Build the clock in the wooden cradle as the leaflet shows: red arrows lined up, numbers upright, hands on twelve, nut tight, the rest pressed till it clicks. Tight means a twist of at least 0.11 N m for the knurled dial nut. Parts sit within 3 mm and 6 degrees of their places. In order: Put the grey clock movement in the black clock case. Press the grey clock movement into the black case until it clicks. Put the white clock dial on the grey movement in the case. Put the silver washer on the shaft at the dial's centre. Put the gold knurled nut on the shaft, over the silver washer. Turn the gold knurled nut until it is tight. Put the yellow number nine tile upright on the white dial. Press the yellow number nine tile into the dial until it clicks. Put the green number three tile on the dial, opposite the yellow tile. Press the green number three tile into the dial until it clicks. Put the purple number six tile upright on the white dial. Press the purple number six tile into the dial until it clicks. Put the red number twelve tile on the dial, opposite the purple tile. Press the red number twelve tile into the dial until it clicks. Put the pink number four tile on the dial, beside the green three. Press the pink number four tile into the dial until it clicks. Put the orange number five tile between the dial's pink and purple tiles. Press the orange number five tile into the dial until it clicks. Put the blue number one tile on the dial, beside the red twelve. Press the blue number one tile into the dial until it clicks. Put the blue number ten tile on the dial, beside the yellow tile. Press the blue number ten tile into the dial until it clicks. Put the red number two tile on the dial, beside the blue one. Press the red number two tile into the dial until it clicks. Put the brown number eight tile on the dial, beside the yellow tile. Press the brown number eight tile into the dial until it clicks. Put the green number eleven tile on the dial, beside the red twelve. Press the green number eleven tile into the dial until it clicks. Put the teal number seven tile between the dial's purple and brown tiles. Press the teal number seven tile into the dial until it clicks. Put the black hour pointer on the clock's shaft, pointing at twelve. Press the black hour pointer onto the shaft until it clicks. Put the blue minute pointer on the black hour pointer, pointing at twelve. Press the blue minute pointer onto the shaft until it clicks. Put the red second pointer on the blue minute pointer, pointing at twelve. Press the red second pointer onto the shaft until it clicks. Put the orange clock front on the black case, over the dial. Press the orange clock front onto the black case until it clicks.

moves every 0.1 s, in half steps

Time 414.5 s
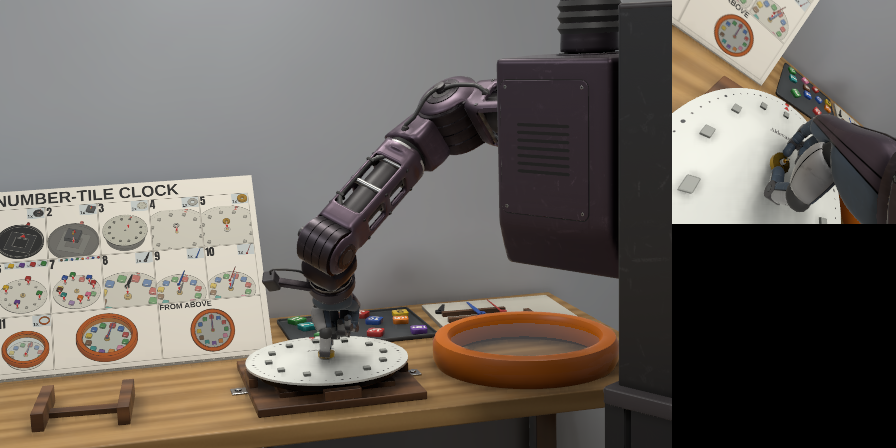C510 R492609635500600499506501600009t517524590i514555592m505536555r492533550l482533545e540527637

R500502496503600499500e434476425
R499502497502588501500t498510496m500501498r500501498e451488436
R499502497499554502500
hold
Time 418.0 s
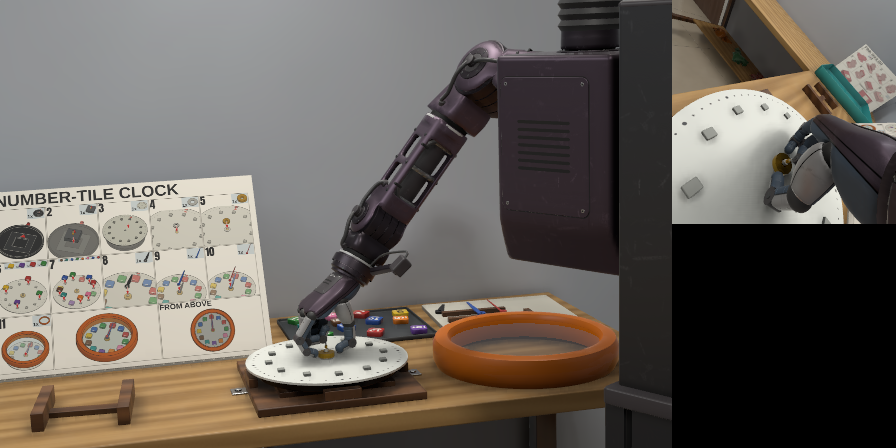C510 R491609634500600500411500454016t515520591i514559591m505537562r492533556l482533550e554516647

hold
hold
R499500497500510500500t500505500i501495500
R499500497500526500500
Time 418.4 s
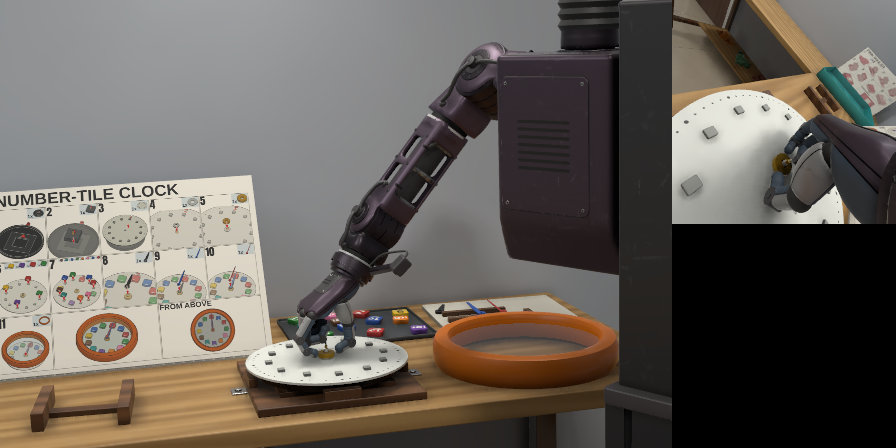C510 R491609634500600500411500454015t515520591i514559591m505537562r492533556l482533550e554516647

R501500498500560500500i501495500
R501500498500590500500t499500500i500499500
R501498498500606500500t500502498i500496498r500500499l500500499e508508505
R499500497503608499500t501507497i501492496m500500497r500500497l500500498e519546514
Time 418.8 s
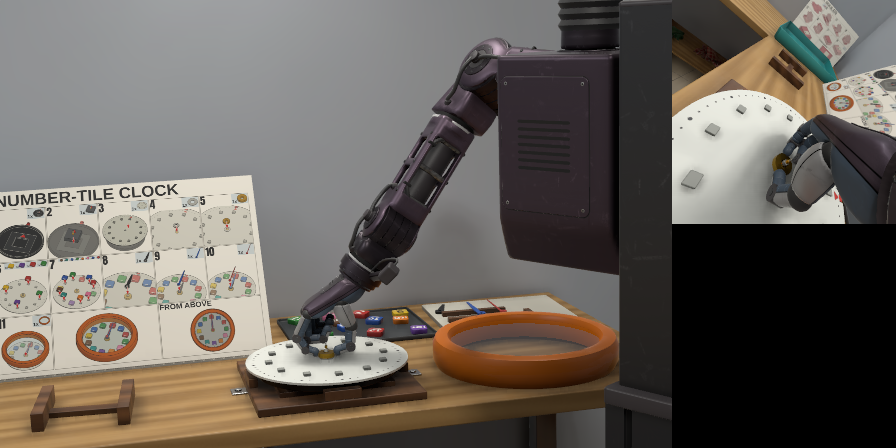C510 R491609634499600499400499509010t514523591i515555591m505537562r492533556l482533550e556515648

R501502498501606498500t502511495i502489495e520580513
R506502499501608498500t502510496l500500498e504584500
R504502498501610498500t501512496i502488495m500500497r500500498l501500498e468558480
R502502497501608498500t500511496i502487494r500500498e444532465
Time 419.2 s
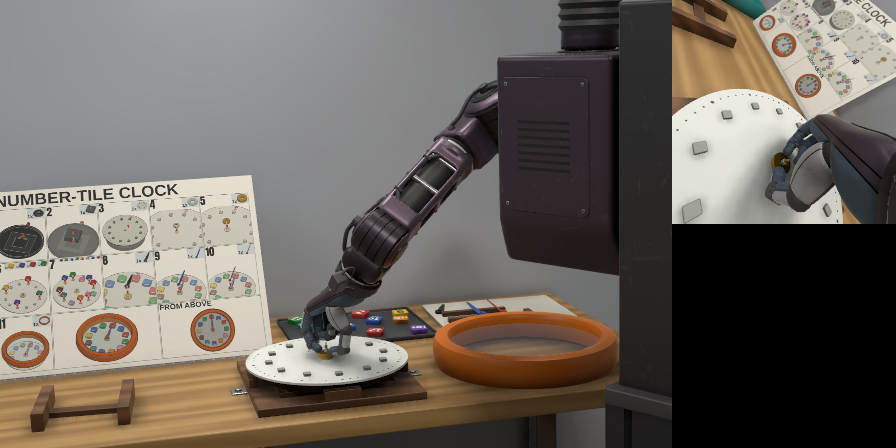C510 R491609635500600500435500576009t516524590i515555592m505537559r492533553l482533547e555529648

R502502497501606498500m500500497r500500498l500500498e428508453
R502502497500608500500m500500497r500500498l500500498e417482441
R502502497503610499500e413468429
R502502497503608499500t499510496m500500498r500500498l500500498e420470424
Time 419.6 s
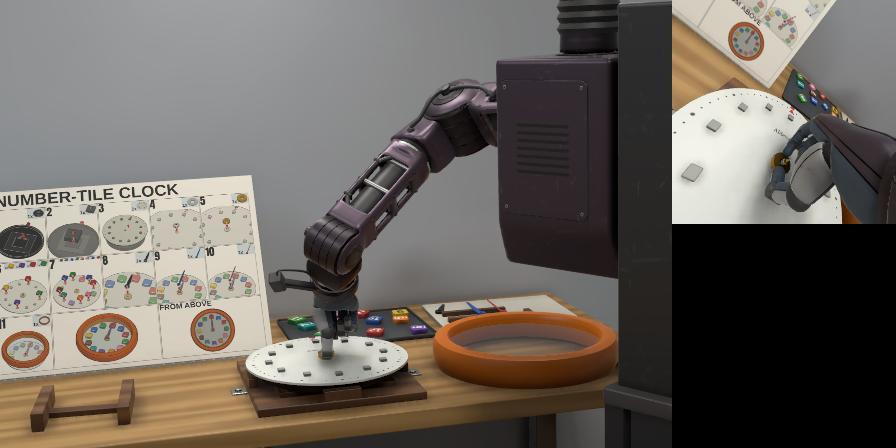C510 R492609634500600499506501600009t516524590i514555592m506537555r492533550l482533545e539527637

R502502497503600499500e434476425
R502502497502588501500e451490439
R502502497501554503500m500501499r499501499l500501499e471500463
hold
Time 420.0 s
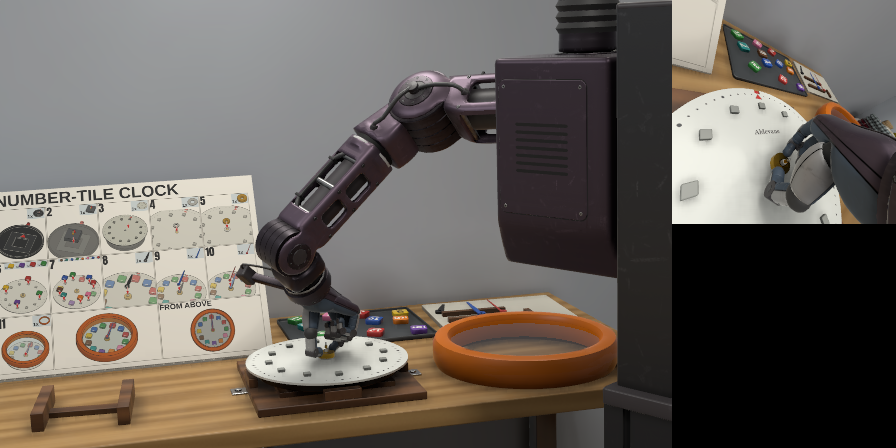C510 R492609634500600500561500580009t517524590i515554592m506537554r492533549l482533544e529524625

hold
R502502497500500500500
Rt498511496r500501499l500501499
hold
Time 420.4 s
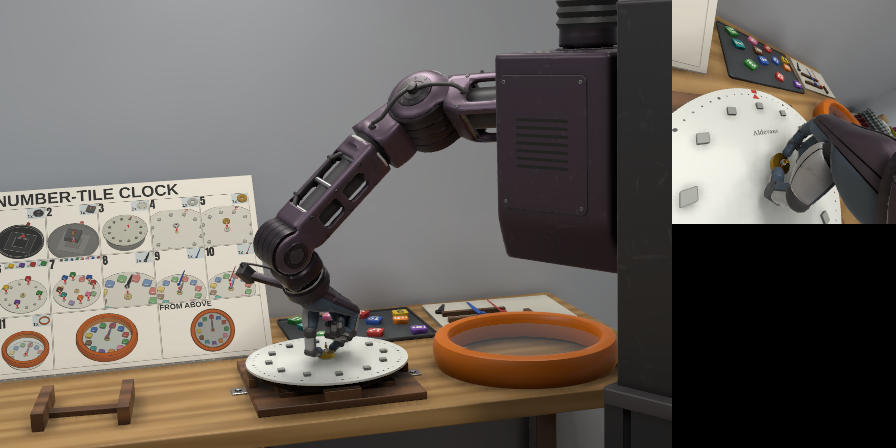C510 R492609634500600500562500578010t517524590i515554592m505538553r491534548l482534543e529524624

R502502497500492500500t499506498i501494497
R502502497500482500500t501500500i500499500r500499501l500499501e506500509
R503502499500458500500t500498500i500502500
R502504501500424500500t499495501i500505500
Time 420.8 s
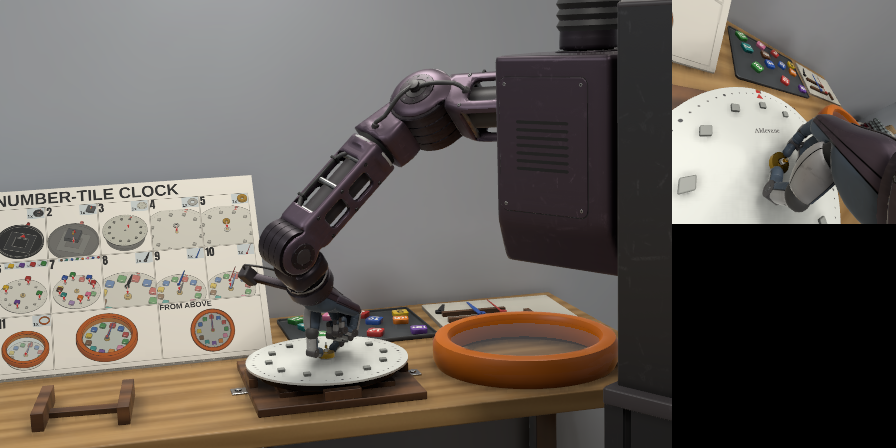C510 R492609634501600500551500586010t518523590i515554592m505538553r492534548l482534543e530523626

R499502502500400500500
R497500501499392502500t499497500e561502569
R497498498499390502500t499500500m500499503r500500501l501500501e582526587
R499498502499392502500t498501500i499501500m500500505r500500502l500500503
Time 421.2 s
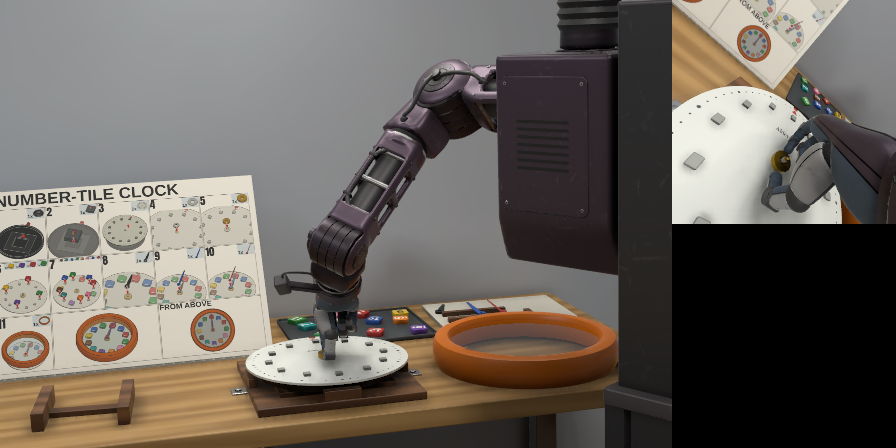C510 R492610634501600500480500598017t516519591i515559592m505538554r492534549l482534544e541522638

R498500499499392502500t498501500m500500505r500501504l500499502
R497498498499392502500m500500505r500500503l501498503
R497498498501392503500m500499504r500499503l501499503
R498498499501392503500m500499503r500499503l501499502e574514544
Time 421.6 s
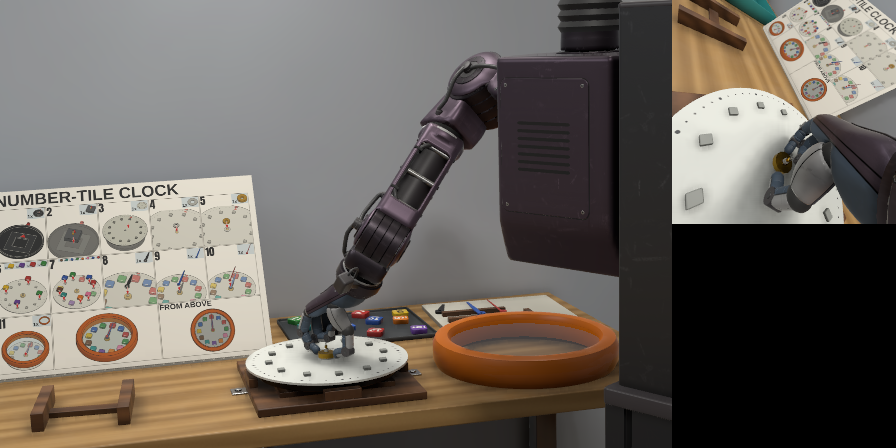C510 R491610634500600500417500556016t515520591i514559592m505537560r492534553l482532547e553519647

R498500499499392502500r500500502
R499500502499392502500m500500501l500500501
R497498501500408500500r500501501
R496496500500438500500
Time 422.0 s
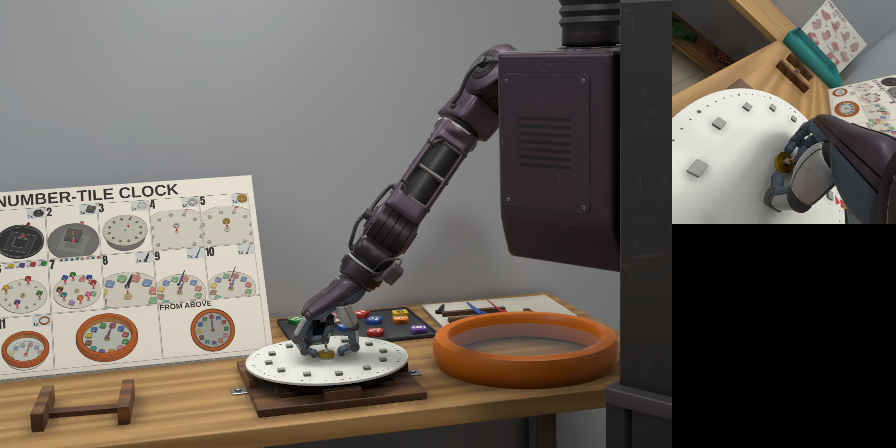C510 R492610634500600500401500486016t515520591i514560592m505537562r492534555l482532549e557516649

R497496498499460502500l500501501
R499498497499466502500e498506499
R501500498500468500500
R502500501501472498500
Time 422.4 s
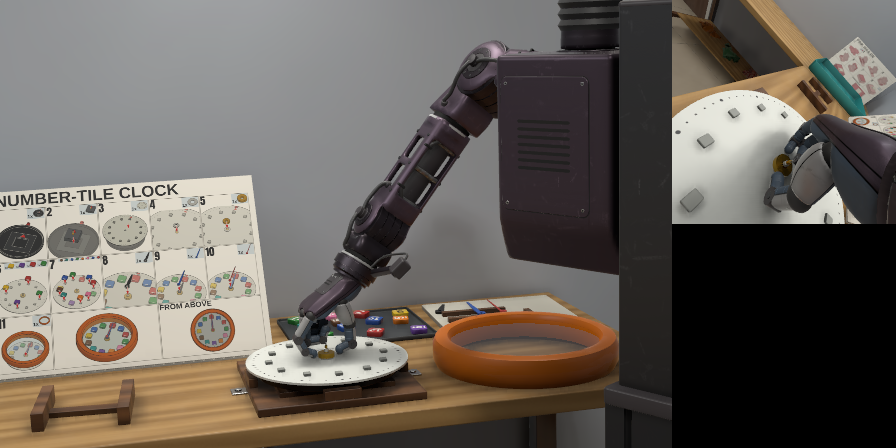C510 R491610634500600500408499460016t515520591i514560592m505537562r492534555l482533550e555516648

hold
R499500497500494500500
hold
hold
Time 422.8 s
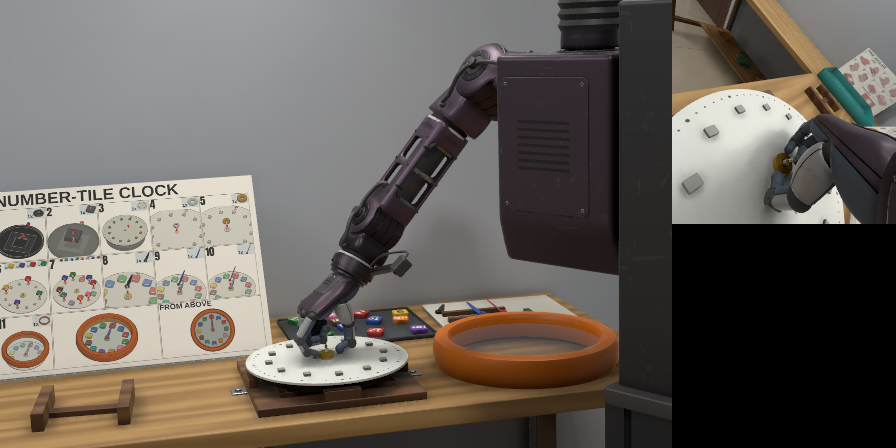C510 R491610635500600500412500453016t515520591i514560592m505537562r492534555l482533550e554516647

R499498497500512500500t500502500i501497500
R499498497500528500500t500505500i501495500
R499498497500558500500i501495500
R499500497500588500500
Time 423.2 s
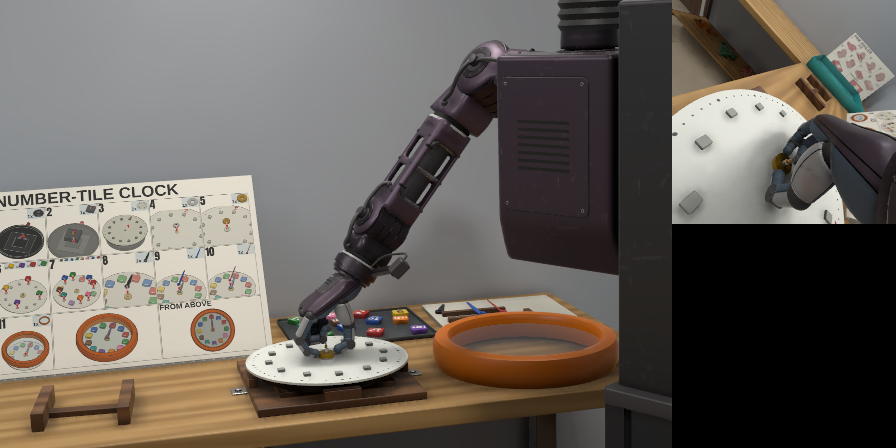C510 R491610634500600499404500472011t514523591i515556592m505537562r492534555l482533550e555515648

R501500498502604501500t500499500i500499500e505504503
R501500498502608501500t500502498i500495497m500500499r500500499l500500499e512542510
R502500497501608498500t501507496i501491495m500500497r500500497l500500498e522578514
R504500498499608497500t502511495i502489494l501500498
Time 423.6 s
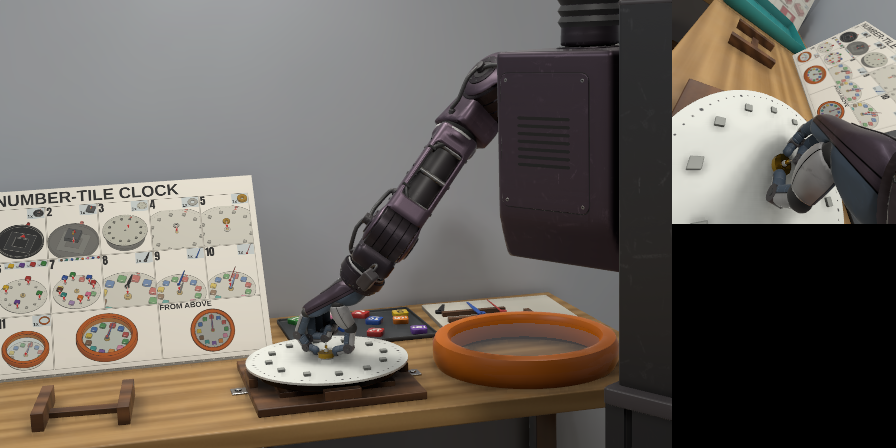C510 R491609635499600500411499546010t514523590i514555592m506537561r492534554l482533549e557522649

R504502498499608497500m500500497l501501498
R502502497501610498500t500509497m500500497r500500498l501501498e442534464
R503502495501610498500r500500498e427510451
R502502497503608499500m500500497r500500498l500500498e417488441
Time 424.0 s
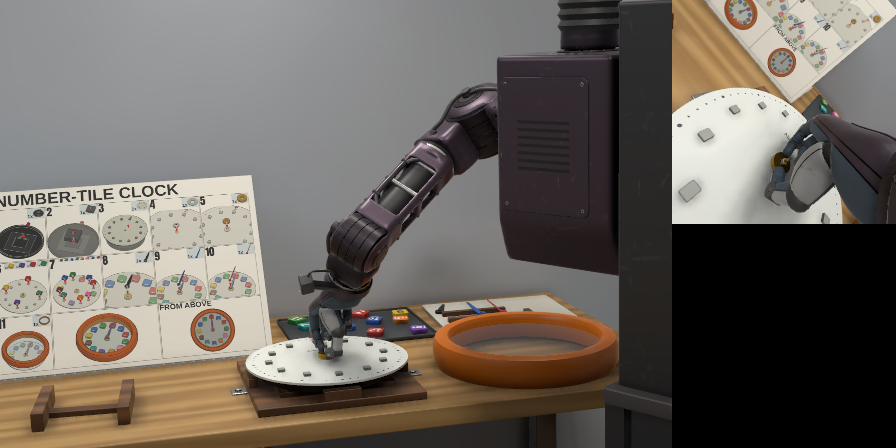C510 R492609635500600499468501595009t516524590i515555591m506537557r492534551l483534547e548529643

R502502497503608499500r500500498l500500498e416474431
R502500497502608501500e419468423
R502500497502602501500m500500498r500500498l500500498e431480426
R502500497502586501500e449490438
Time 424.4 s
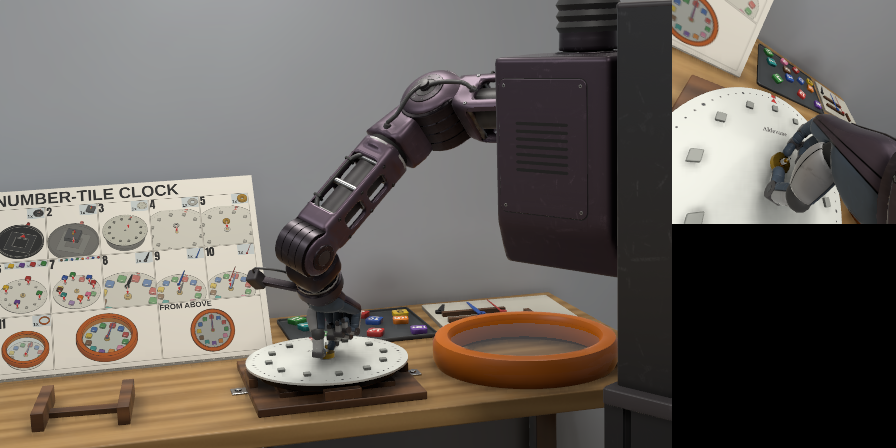C510 R492609634500600500533500594009t516524589i515555591m506537555r492534550l482534545e532524629

R501500498500554500500
R501500498t498509497m500501499r500501499l500501499
hold
hold
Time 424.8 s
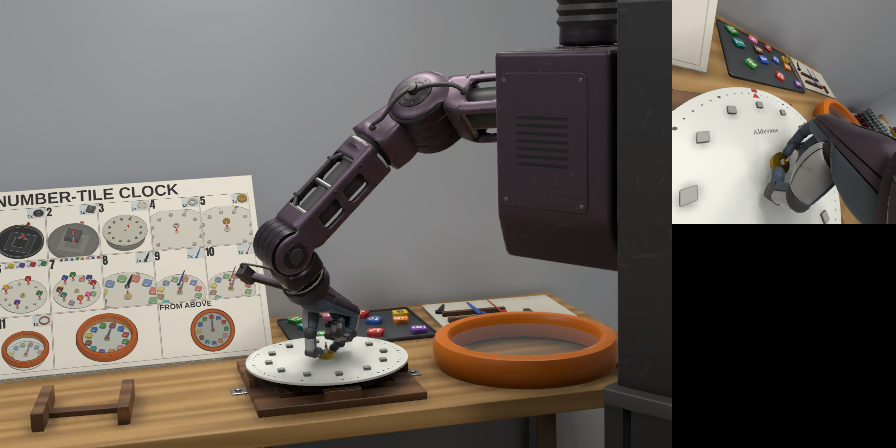C510 R492609634500600500562500578010t516524590i515554591m506538553r492535548l482535543e529524624

R501502498502488501500t499505498i501494497
R503502499502472501500t501500500i500499500m500499500r500499500l500499500e512494515
R503502499500440500500t500498500i500502500e530498538
R502502501500410500500t499496501i500504500e547506558
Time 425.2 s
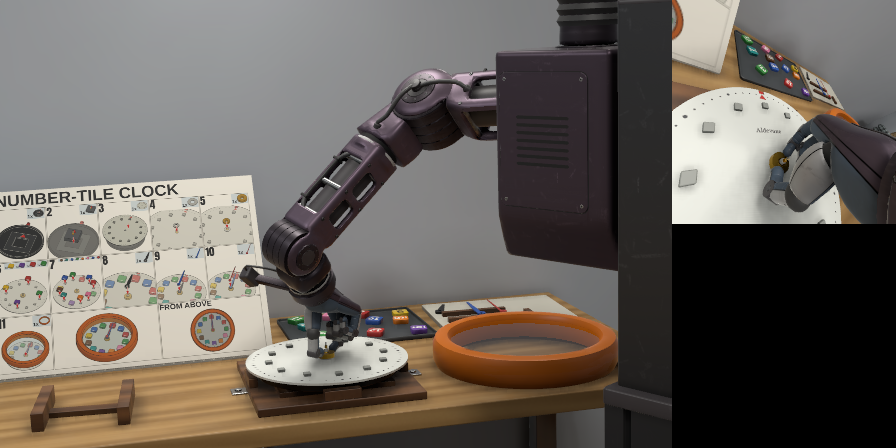C510 R492609634500600500551500586010t518524590i515554591m506537553r492534548l482534543e532524628

R497500501499394502500
R497498501499390502500t499498500e550482552
R497498498499390502500m500500502r500500501l500500501
R498500496499392502500t499500500m500500505r500501504l500500503
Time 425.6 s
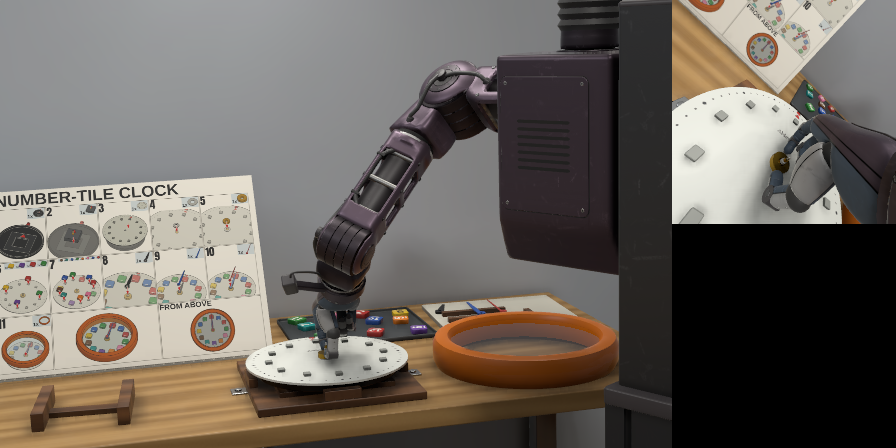C510 R492610635500600500471500596015t516520590i515558591m506537553r492534548l482534543e542521639

R499500497500392500500t498500500r500500504
R498498499500392500500m500500505l501499504
R498498499499390502500m500500504r500500502l501499503
R498498499499390502500e579524547
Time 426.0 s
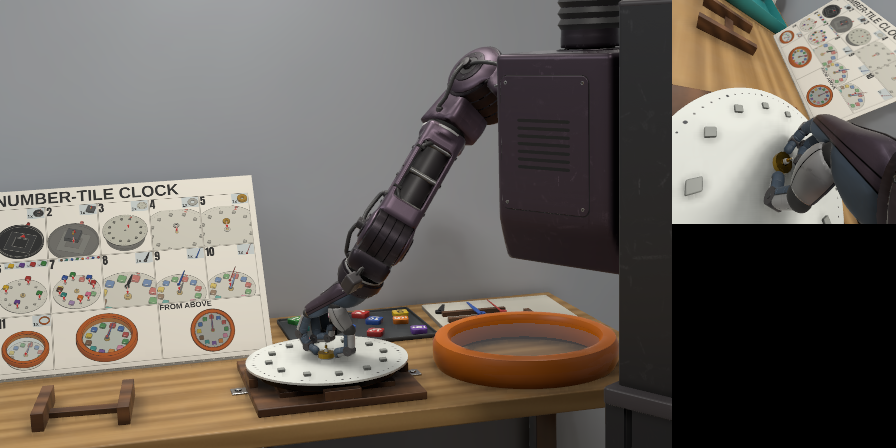C510 R491610634500600500412500548015t514520590i515559592m506537560r492534552l482533548e553517646

R499500497499392502500m500500502r500500502e561524534
R497500501499400502500l500500501
R496498500499426502500r499500502l500500501
R496494500499458502500l500500501
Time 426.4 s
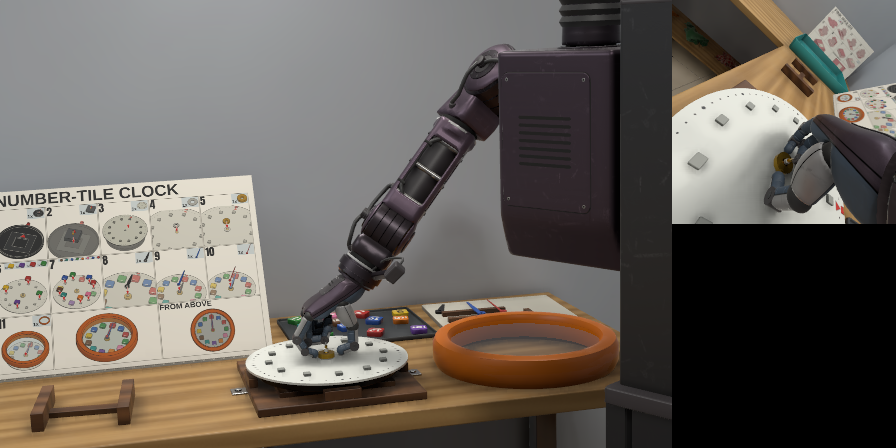C510 R491610634500600500402500481015t514520590i515559592m506537562r492534554l482533549e556516649

R498496499499474502500r500500501l500500501
R499498497499478502500m500500501r500500501e497500498
R501500498501478498500e502506501
R501502498501478498500
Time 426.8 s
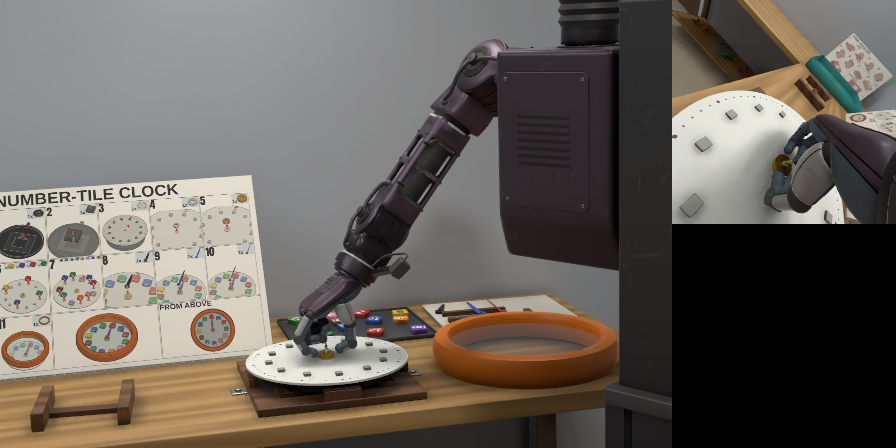C510 R491609634500600499407499464015t514520590i515559592m506537562r492534555l482533550e555515648

R501502498501476498500
R499498497500482500500
hold
hold
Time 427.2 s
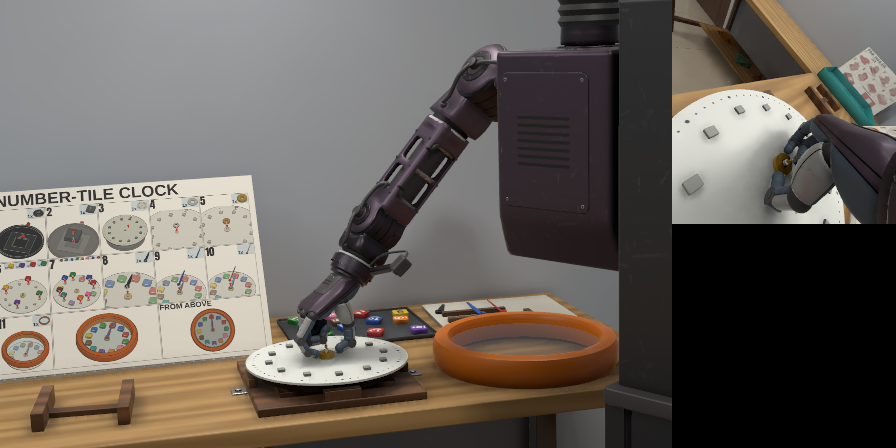C510 R491610634500600500412500453015t514520590i515559592m506537562r492534555l482533550e555517648

Rt500501500i500499500
R499500497502510501500t500505500i500495500
R499500497502526501500
R499500497500560500500i500497500
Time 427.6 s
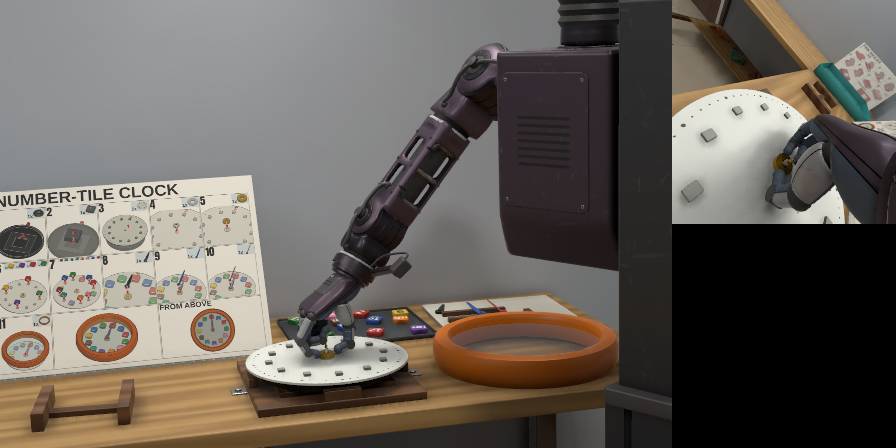C510 R491610634500600500408500461010t514523590i514556592m506537562r492534555l482533550e555516648

R499498497500588500500i500501500
R501498498500604500500i501496498m500500499e502502501
R501500498500608500500t501506497i501491496m500500497r500500497l500500498e512542510
R503502499501608498500t501505498i501492497l501500498e522578514
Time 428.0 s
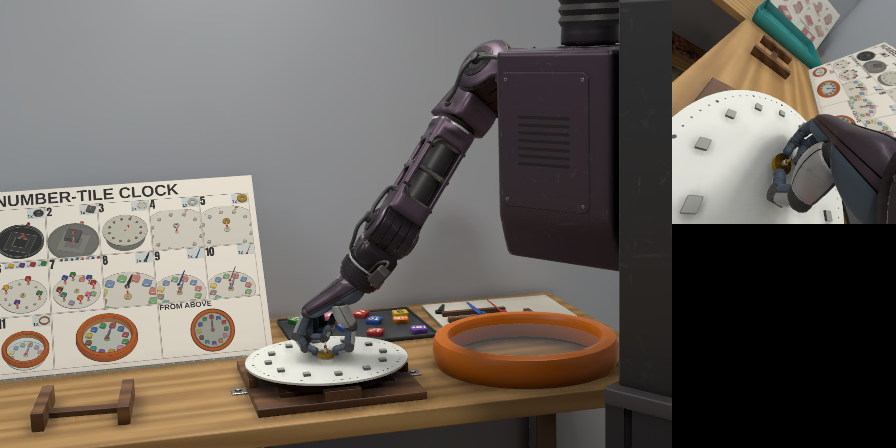C510 R491609635499600499404499528010t514524590i514555591m506537561r492534555l482533550e556517648

R504502498501608498500t501507497i502491496m500500497
R504502498499610497500t501508497i502491496m500500497r500500498l501500498
R502502497500608500500i502490496r500500498e447538464
R503502495500608500500t500509497i502489495m500500497r500500498l500500498e434522454
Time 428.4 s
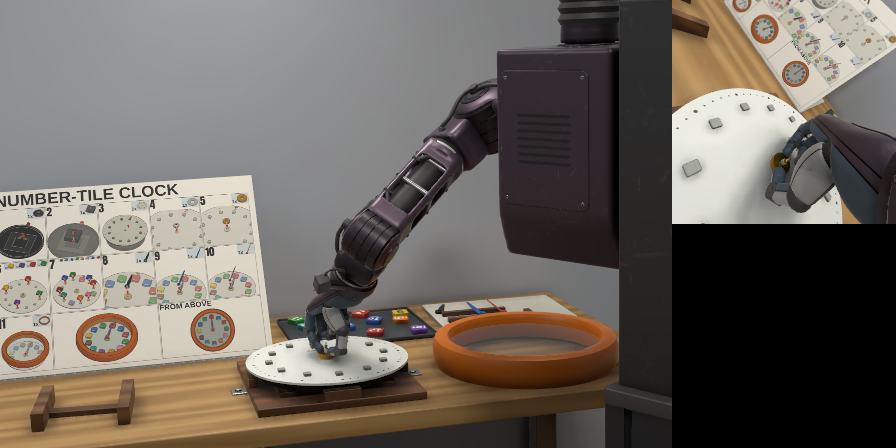C510 R492609635500600500451500587009t515524590i515555592m506537557r492534552l483533547e551529645

R503504495501608498500e420494440
R500504496501608498500t499510496i501488494m500500497r500500498l500500498e414472430
R500502496501606498500e419472426
R502502497502600501500e437484432
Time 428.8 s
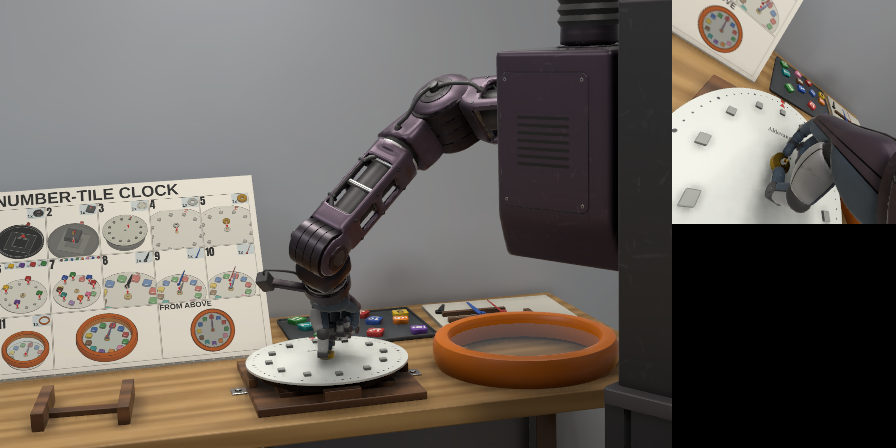C510 R492609634500600500516500599009t516524590i515555591m506537555r492534550l482533545e535525632

R502502497502588501500t499511496m500501499r500501498l500501499e451492439
R502502497500554500500
R502502497499520502500
hold
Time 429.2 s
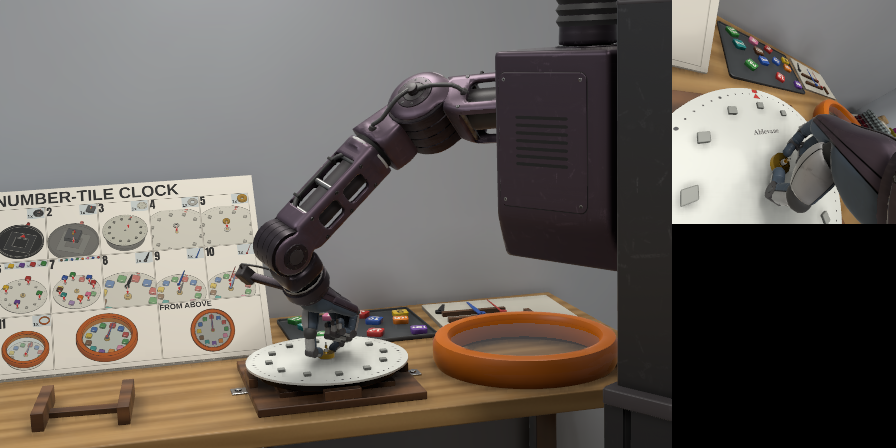C510 R492609634500600500562500579009t516524590i515554592m506538553r492535548l482534544e529524625

Ri503487494m500500499r500501499l500501499e494496494
hold
hold
hold
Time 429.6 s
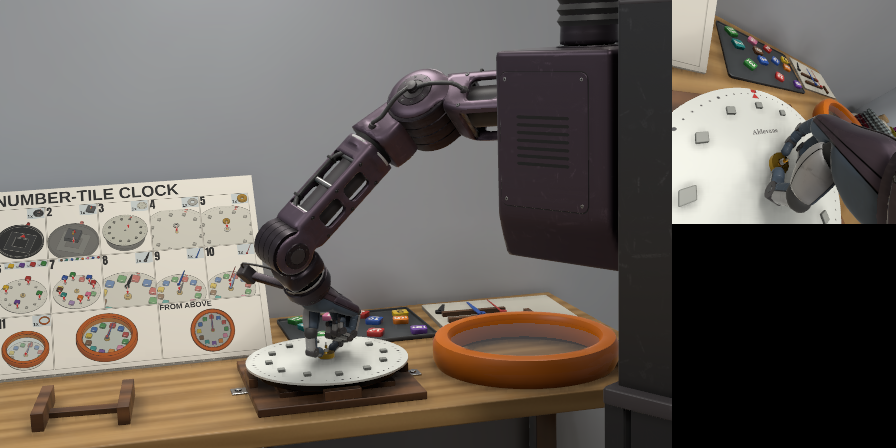C510 R492609634500600500562500579009t516524590i517554592m506538553r492535547l482535543e529523624

R500502500500488500500t499506498i500493497e506504509
R500504500500472500500t500500499i499500500e513504517
R502504501500440500500t500498500i500502500e529500537
R500504500500410500500t499495501i500505500e546502555
